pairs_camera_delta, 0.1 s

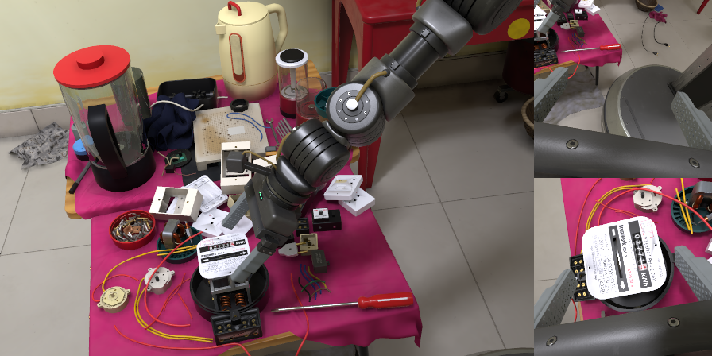R -50 108 938, -57 69 45, -18 -64 75, 104. L 24 208 516, 43 -17 89, 90 18 -40, 110. Camera 808, -9 -75 -66

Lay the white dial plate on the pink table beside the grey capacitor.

R: position x=+0 y=+1 z=+0 grip=-24 | L: position x=+0 y=+0 z=+0
